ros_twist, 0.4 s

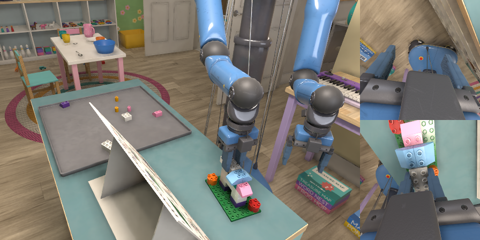R 614 19 904, 0 0 -100, 62 -79 0, 30. L 491 228 866, 0 0 -100, 0 -100 0, 94. Base. Camera 1198 21 1394, -82 -23 -53, -29 96 4

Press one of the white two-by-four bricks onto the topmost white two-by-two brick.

right_twist: {linear: {x: 0.000, y: 0.000, z: -0.031}, angular: {x: 0.00, y: 0.00, z: 0.00}}
right_gripper: {position: 0.000}
left_twist: {linear: {x: 0.000, y: 0.000, z: 0.000}, angular: {x: 0.00, y: 0.00, z: 0.00}}
left_gripper: {position: 0.094}
cmd_vel: {linear: {x: 0.000, y: 0.000}, angular: {z: 0.000}}
